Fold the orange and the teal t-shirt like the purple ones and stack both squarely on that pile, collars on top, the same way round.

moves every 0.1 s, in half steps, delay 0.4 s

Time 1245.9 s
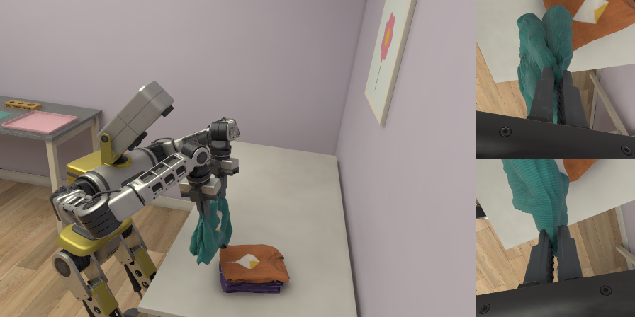C525 R490659496517598509594486469006e427634450 L500659529509598483587484453006e502629606

B501500502
B501500505
B501500507
B502500508
B502500509
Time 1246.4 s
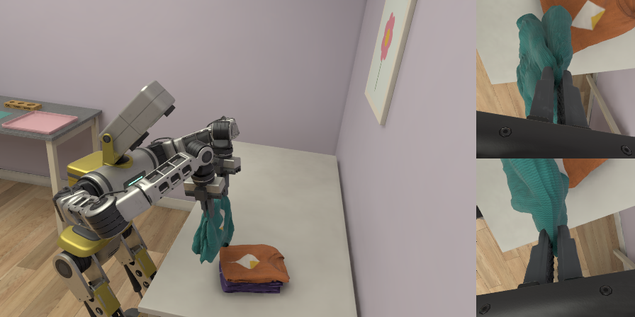C525 R492659498517598510595486472006e432634450 L502660531509598483588484455006e501629608

R500500500 B503500510
B503500511
B503500512
B503500513
B503500514
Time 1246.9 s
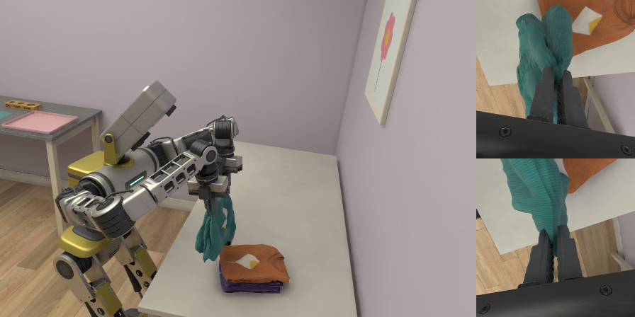C525 R495659500517598510596486474006e435634451 L503660533509598483589484458006e501629610

B503500515
B504500516
B504500517
B504500517
B504500517
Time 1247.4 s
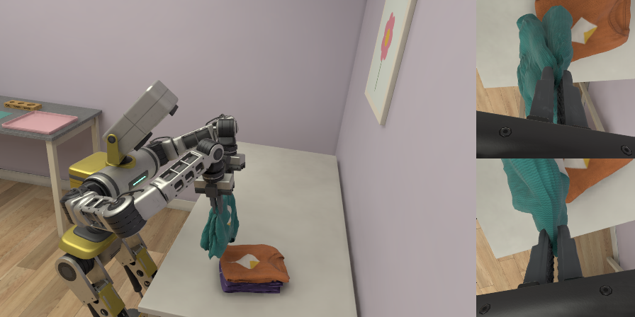C525 R499659504516598511597486479006e442634452 L506660538510598484591484462006e500629614

L500500500 B504500518
B504500518
B504500517
B504500517
B504500517
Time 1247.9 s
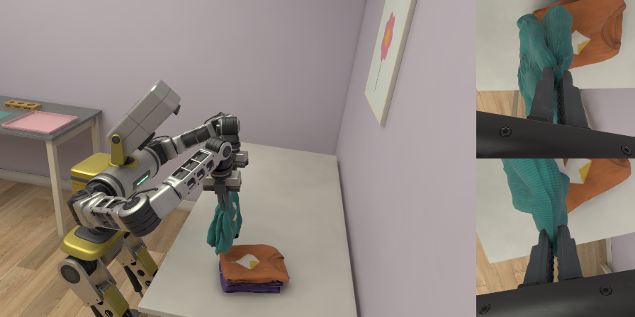C525 R504659510515598512598486485006e450634454 L509660544511598485594484468006e498629620

B504500517
B504500516
B504500515
B503500514
B503500513
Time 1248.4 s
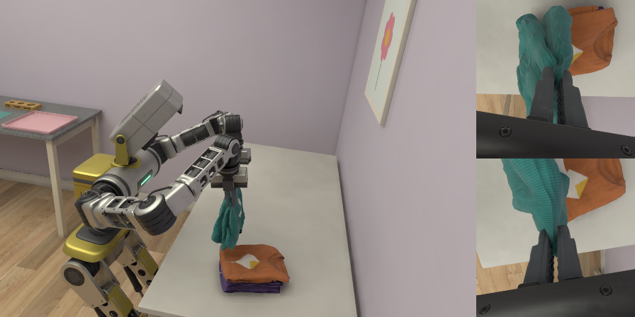C525 R509659516515598513599486492006e459634457 L512660550512598485595484475006e496629625

B503500512
B503500511
B502500510
B502501508
B502501507
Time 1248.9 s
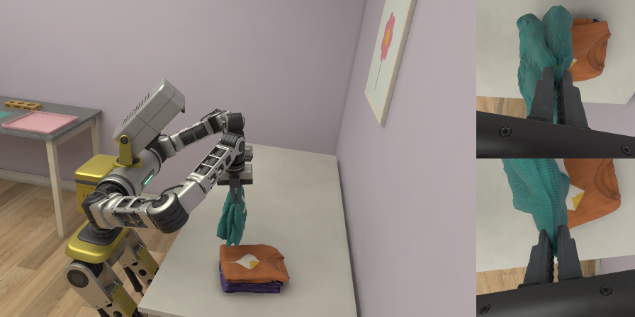C525 R513659522514598514599486497006e467634460 L514660556513598486597484480006e493629630

B501500506
B501499504
B501500502
hold
hold
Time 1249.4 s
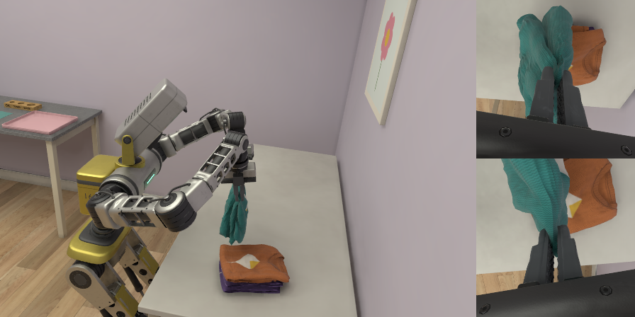C525 R516659525513598514599486501006e472634462 L515660559514598487597484483006e492629633

hold
hold
hold
hold
hold
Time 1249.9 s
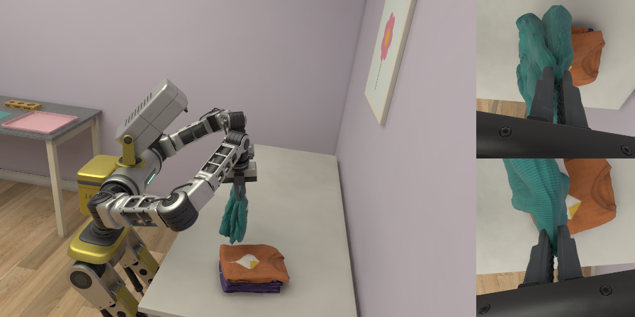C525 R516659526513598514599486501006e473634462 L515660560514598487597484484006e492629634

hold
hold
hold
hold
hold
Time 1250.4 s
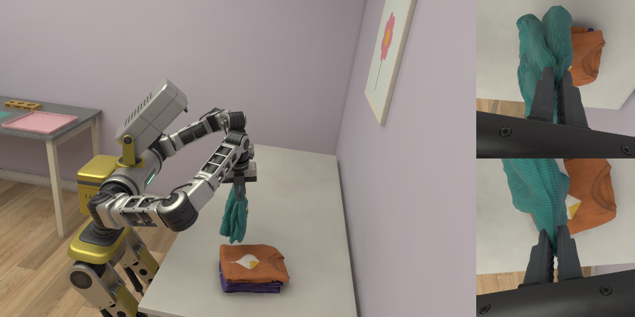C525 R516659526513598514599486501006e473634462 L515660560514598487597484484006e492629634

hold
hold
hold
hold
hold
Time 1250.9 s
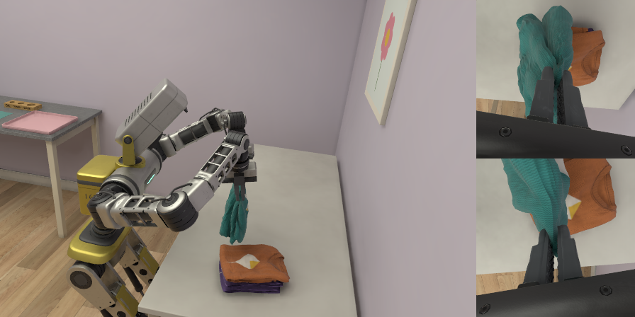C525 R516659526513598514599486501006e473634462 L515660560514598487597484484006e492629634

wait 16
R503500495 L503500495
R508500491 L508500491
R512500486501498498500 L510500487501498498500
R513500485 L512498484
R517498482499496497500 L514496480499498497500
R521498480499496497500 L519498479500498496500
R525498477499498497500 L523498476500498496500
R527498474500496496500 L525498473500498496500
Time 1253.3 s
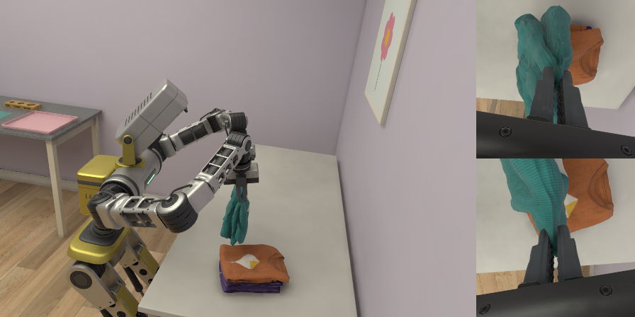C525 R518659524514598515599486502006e473634462 L517660558514598487597484484006e492629632

R529498473500496496500 L528498472500498496500
R534500473500496496500 L530500471500498496500
R536500474500496496500 L531500474500498496500
R535498476500496496500 L532498477501496494500
R534498481499494495500 L532498477501496494500
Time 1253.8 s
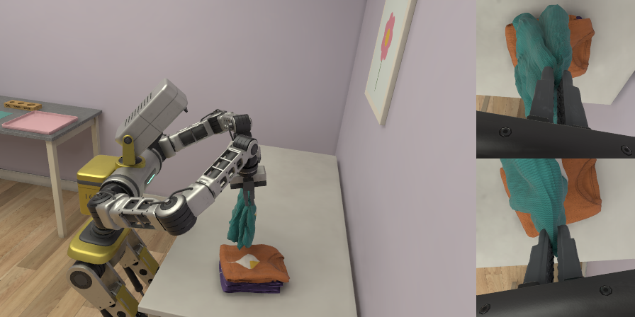C525 R524659517516598515598483505006e472635460 L523659551518598488597480485006e494628625

R533500482499494495500 L533498480499498495500
R535500483500496496500 L532500484499498495500
R537500484500496496500 L533500487501498494500
R535500488501496494500 L532498488501498494500
R536500490501496494500 L533500491500496496500
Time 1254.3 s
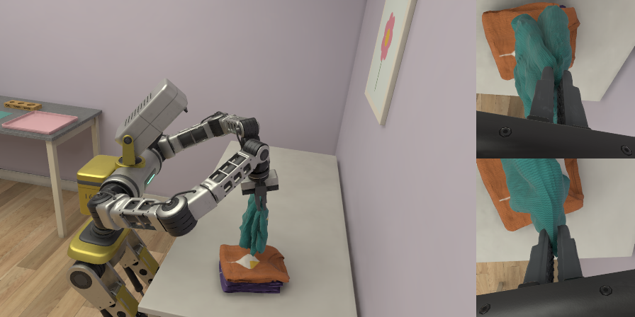C525 R534659511519597516597479509006e473636461 L531659544523597489596476487006e495627616

R536498493500496496500 L537502496501498494500
R537500496499496495500 L540506498501500494500
R541506501500498493500 L541512501500500493500
R545514503500500493500 L543518506500498493500
R545520505501500494500 L543522509501498494500
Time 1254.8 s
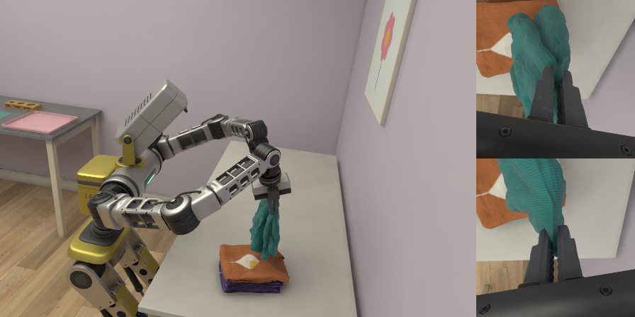C525 R543659507523596517596475512006e475637464 L540659541527596490595472489006e495628609

R543524509502500492500 L539524509501500494500
R535526507502500492500 L527526506501500494500
R527528506500498493500 L518528506501500494500
R514530504 L508530502
R503532502499500497500 L500534500
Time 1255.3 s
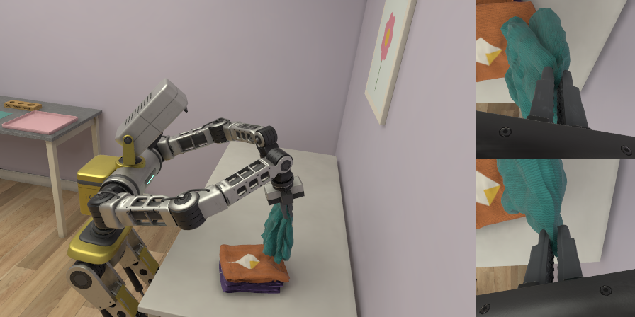C525 R555662507528594518595470513006e479638470 L552663542533594491594467489006e496630606

R496538500501500498500 L494538499
R491542499 L489540498
R489540498 L488540497
R486538496 L485536498
R479536497 L479532497
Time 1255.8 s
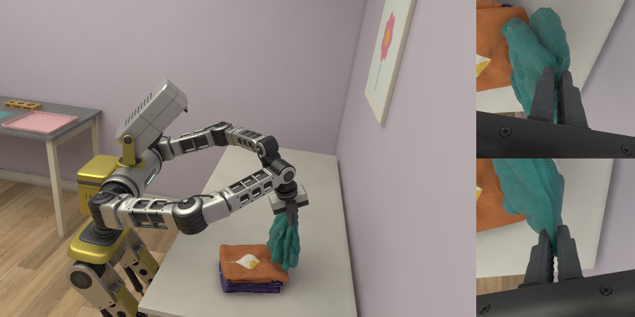C525 R560670509532593518593466513006e480642471 L555672543536593491592464488006e498634608

R474534497 L474530497
R471528495 L471526497
R471524495 L470522496
R471518495501500498500 L471518495
R472514496 L474514497498500499500
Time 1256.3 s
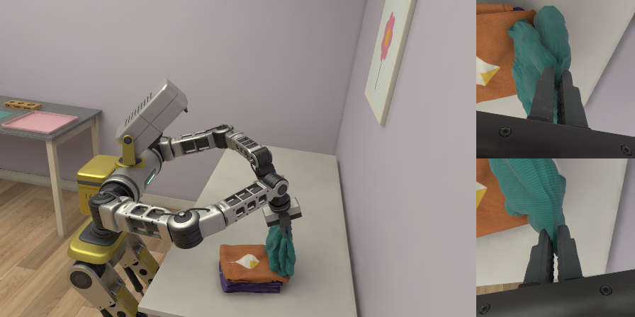C525 R555681508532593518593466513006e478648464 L550682542536593491592464488006e499638611

R474512497 L476510498
R476510498 L477508496501500498500
R479508497 L480506495
R481504496 L481504496
R486502496 L487504499
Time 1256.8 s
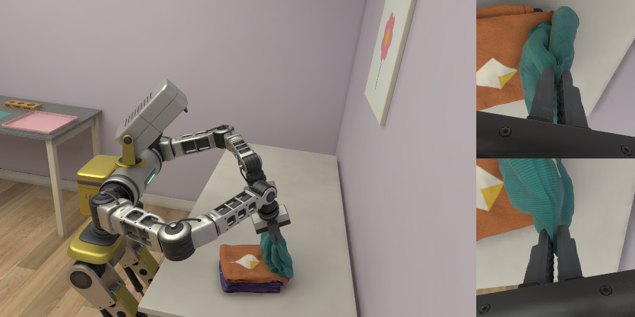C525 R548687507533593519593465513006e474652456 L543687541536593490592463488006e500640614

R489502498 L491502499
L494500499
R500500500499500497500
R500500500 L500500500
hold
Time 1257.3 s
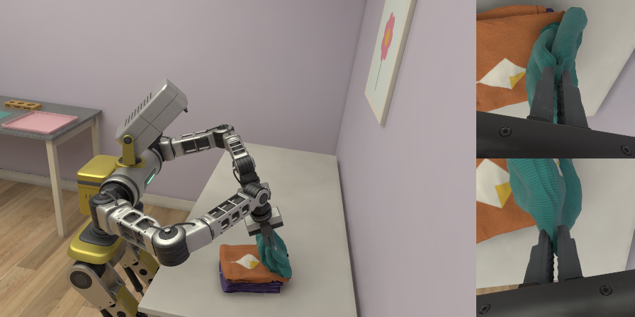C525 R543688506533593519593465513006e470653452 L538688540537593491592462488006e500639615

hold
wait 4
R496500500 L496500500
R491502499 L489502498499500497500
R483504497 L483504497
R479508497 L479508497
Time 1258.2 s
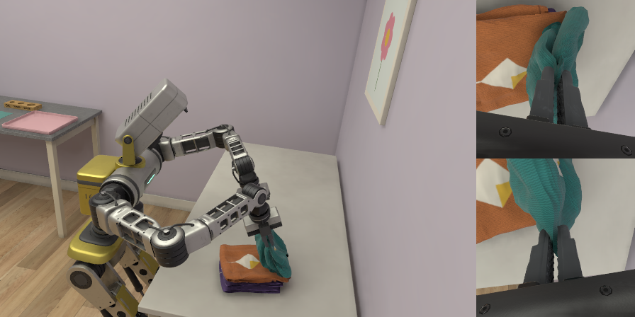C525 R542688506534592518592464513006e470653451 L537689540537593491592463488006e500639615

R472510496501498498500e481502480 L475510495501500498500
R470514496e478498478 L471514495502502497500
R468514495502500497500e478506478 L466516494502502497500
R468516495e476510477 L466518494502502497500e515562497
R468518495500500496500 L469518494502502497500e523610492
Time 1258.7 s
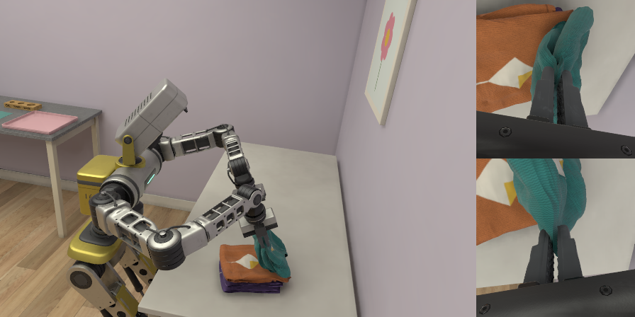C525 R538690506534592518592464513006e468654449 L533690540538592491591461488006e500639616

R470522496 L473522498500502496500e515612486
R470520496500500496500e488506493 L473522498500502496500e506590485
R472522496 L472522496502502497500e500576484
R473522494502498497500 L472522496503500495500e497564485
R474524497502498497500 L474524497501500494500e494558483
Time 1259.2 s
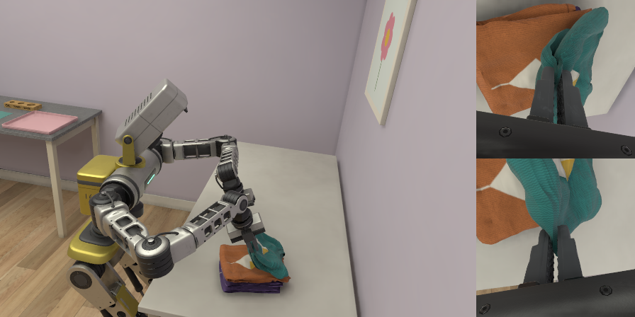C525 R529694505537591519591461513006e461655443 L525694538541591491590458485006e502651615

R474528497500500496500 L477528496e492556486
R476528498500500496500 L477528496501500498500e490554485
R479528497500500496500 L477530496502500497500e489548487
R481530496 L480530495501500494500e487546490
R483530497499500497500 L483532497e486542492
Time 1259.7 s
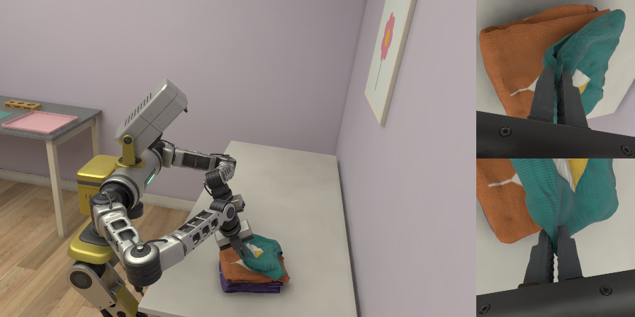C525 R522701504540590520590458513006e455658438 L517701537545589492588455484006e502672611

R485532498500500496500 L485532498e487538495
R488528497 L489528498501500498500e489530498
R489522498 L491524499e491522499
R494516499 L494518499501500498500e495516501
R497512501501500498500 L496514500e496512500
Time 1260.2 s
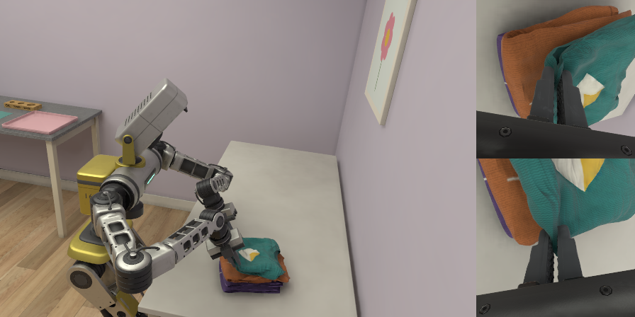C525 R516709503543588520588455512006e450661435 L512709537547588492586452484006e499685608

R498508499
hold
R500500500
hold
hold
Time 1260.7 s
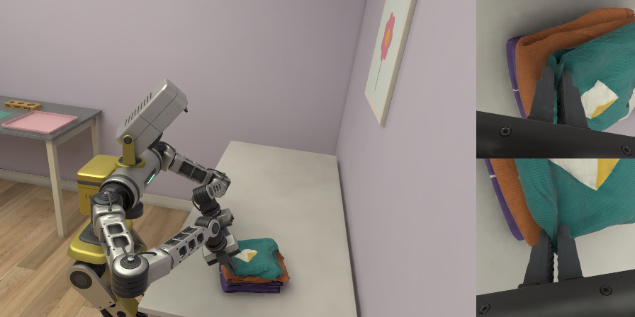C525 R515714503544587520588453512006e448663434 L510714536548587493586451483006e497691607

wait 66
R497500501499500502524 L498500499500502500524
R494502499 L494500499499502502500
R494502499499500502500 L491502499501502503500
R492502498500500504500 L491502499501502503500
R493500500500498504500 L491500499500502504500
R493500500 L493500500500502504500
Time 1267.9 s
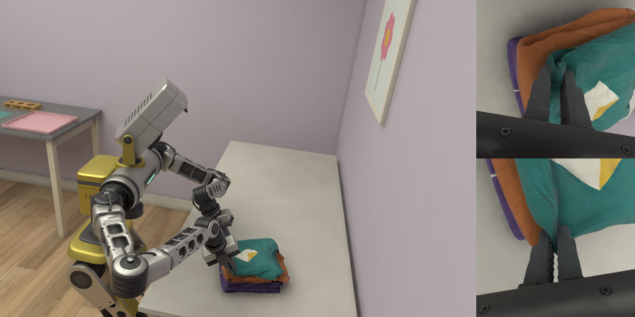C525 R514714503543588520588454512006e448663433 L510714536548587493586451483026e497691607

R491500499498500503500 L491500499501502503500
R490502497 L491500499501502503500
R492500498500500504500 L490500497500502504500
R489500498500500504500 L490500497500502504500
R489500498500500504500 L489500498501502503500
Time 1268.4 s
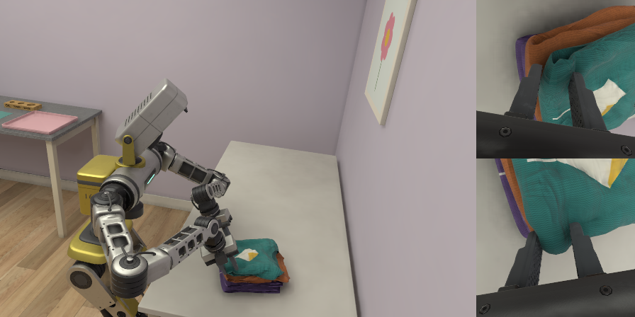C525 R512714502541589520589456513030e448663433 L508714536545589492587454481030e496691607

R489500498500500504500 L488500500500502504500
R489500498499500506500 L488500497501504505500
R488498497499500506500 L488500497501504505500
R486498496499500506500 L486498496501504505500
R485498498499500506500 L485498498499502506500
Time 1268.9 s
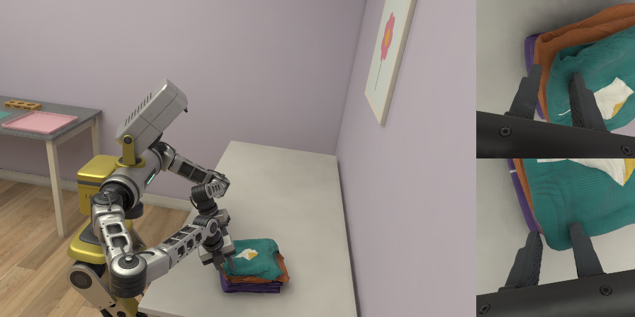C525 R510714502537591519591460513030e447663433 L505714536542590491588457479030e496692606

R487496499500500504500 L487496499500502504500
R489494498500500504500 L488496500501504505500
R489494498499500506500 L489494498500504507500
R491492499499500509500 L492492498499502509500
R491488499499500509500 L492488498499502509500
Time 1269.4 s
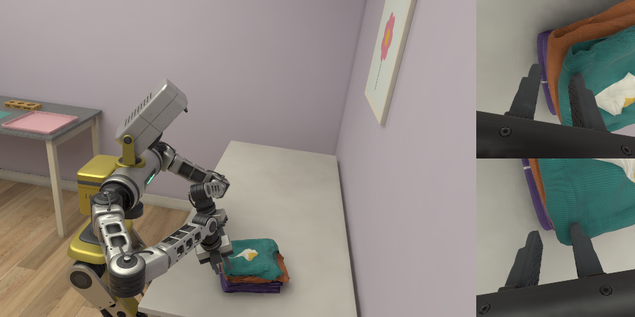C525 R506714501532593518593465513030e447662433 L501714535537592490589462476030e496692605

R492486498498500508500 L491484499500502507500e506486497
R492482498498500508500 L489482498500502507500e510478499
R491478499499500509500 L492480498499502506500e510478499
R493476500499500509500 L494476499498502508500e507480500
R496476500498500508500 L496476500499502509500e507480500
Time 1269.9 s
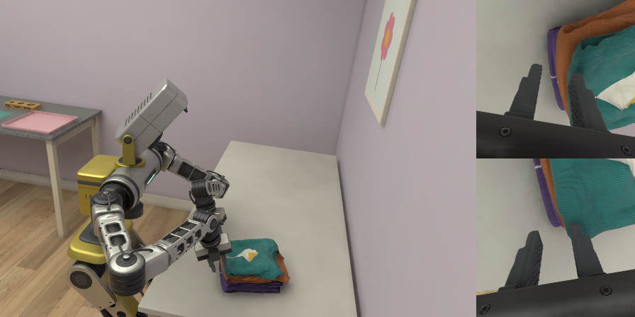C525 R503712501526595518595471513030e447661433 L499712535530595490591468474030e496692604

R497486498 L498486499
R498496499
L500500500
hold
hold
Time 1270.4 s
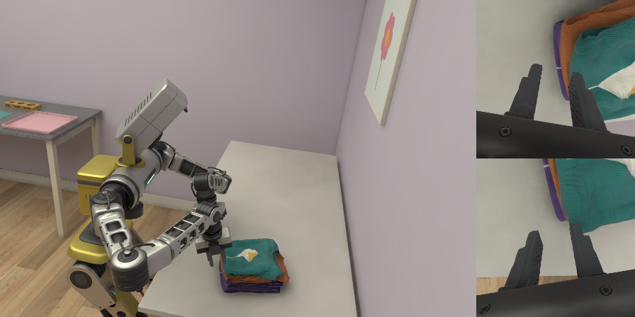C525 R501706501519597516597479514030e449658434 L497706535523597489593475472030e498686604

hold
R500492500500496500540 L503494502500500500540
R502484501499490502540 L509488505501500503540
R503474502497484501540 L513480510501498503540e508476509
R503466502496480500540 L516474512501496503540e511470513
R503456502495474501500 L522466515501496505532e512462511
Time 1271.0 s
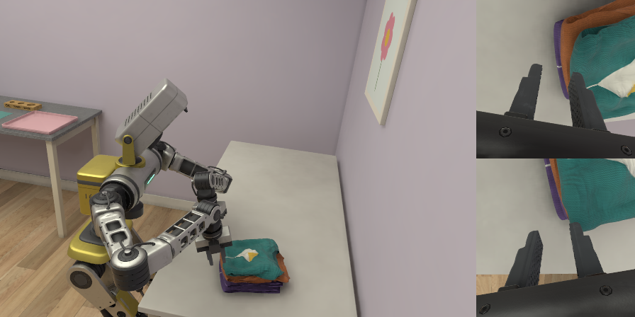C525 R501705501518597516597479514032e449658434 L497706535523597489593475472030e498686603

R506450501495468501500 L528462516503496506500e511462513
R508448502493466500500 L531460518501496505500e510458515
R505452503492466502500 L530460520501494505500e509454517
R505456503492466502500 L532460521503494506500e508450518
R506460501495466501500 L533462519503496506500e506446517
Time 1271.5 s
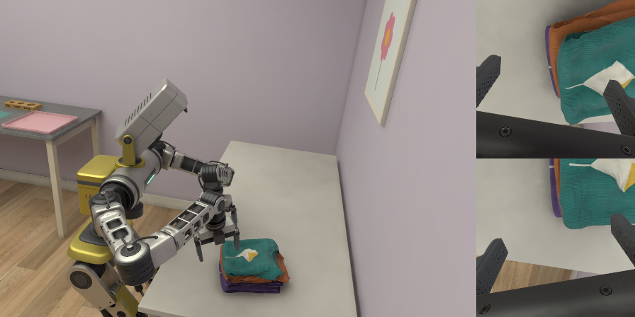C525 R502696501514598516592481533110e451655435 L501699538519598491594479474110e500680606

R506462501495466501500 L533462519501496505500e504444521
R506464501493468500500 L533462519501494505500e502448520
R506466501493468500500e509486508 L532464521501494505500e499450518
R506468501493466500500 L533466519501496505500e497452517
R508468502492466502500 L535466520503496506500e496452511
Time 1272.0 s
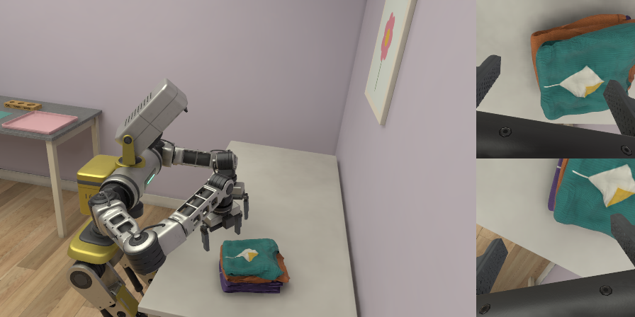C525 R504684501508599513577485562110e456649439 L510688543514599494596485478110e503667610

R508470502492466502500e514476520 L536464521503494506500e494452510
R506472501495466501500e507468516 L535466523501494505500e492454509
R505474499495466501500e503466515 L535466523501496505500e492456507
R507476500493468500500e503466515 L535468523503496506500e490458501
R509478501493468500500e502468517 L535470520503494506500e490460497
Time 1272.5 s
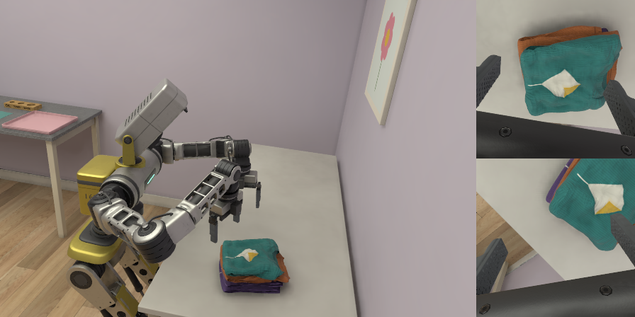C525 R505674502503600508553491584110e461645444 L519678548508600497598491483110e502653615

R506482501495472501500e501468514 L531474518501494505500e491464495
R504488500495476501500e497472512 L526478515502496504500e491468495
R504492500497482501500e497478510 L521484512e491474495
R502496501498488499500e497486505 L514490508e493482496
L507494504499500502500
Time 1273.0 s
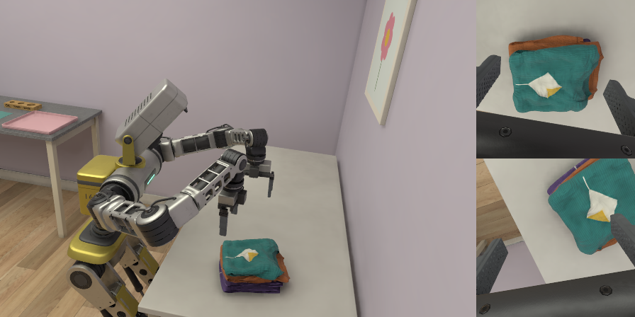C525 R507668502500600503524497597110e462636449 L529669554502600499599498488110e500641616

hold
hold
hold
hold
hold
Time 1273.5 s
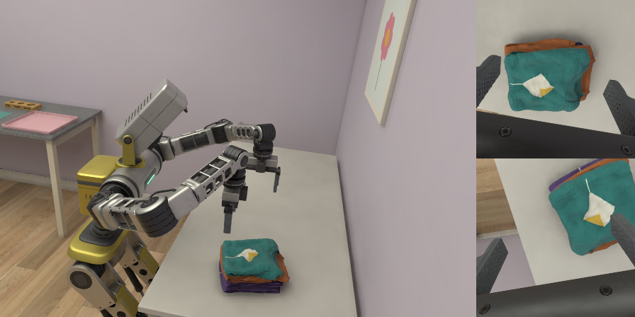C525 R508666502500600500512500599110e462631451 L533666556500600500599500489110e498635615

hold
hold
hold
hold
hold
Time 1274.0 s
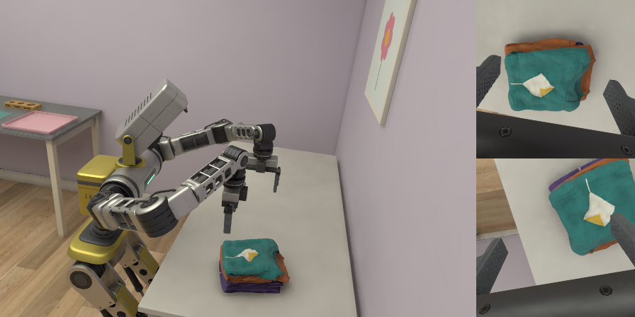C525 R508666502500600500513499599110e462631451 L533666556500600500599500489110e498635615

hold
hold
